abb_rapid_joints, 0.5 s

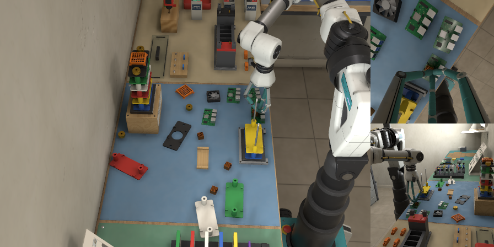R joints 94 88 -111 142 -105 79 56, 243 -285 34, 0 0 -100, -100 2 0, 0, tips 0 -3 199, 4 3 199, -5 3 198. Torso joints 376. Base. Camera 436 868 1283, 5 -65 -76, -100 -4 -2
MoveAbsJ [93.9,88.1,-110.6,141.8,-104.8,78.8,56.4], vmax, fine, tool0;
g_MoveTo 0.0;
Set_thumb [0.0,-3.3,199.1];
Set_index [3.5,3.4,199.5];
Set_middle [-4.8,3.0,198.4];
Set_torso [376.1];
Set_base [0.0,0.0,0.0];

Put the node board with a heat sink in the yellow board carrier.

MoveAbsJ [94.1,88.8,-110.0,142.3,-103.8,79.4,55.8], vmax, fine, tool0;
g_MoveTo 59.8;
Set_thumb [0.0,-41.9,199.9];
Set_index [36.7,21.4,199.3];
Set_middle [-36.2,21.1,199.5];
Set_base [0.2,0.1,0.0];
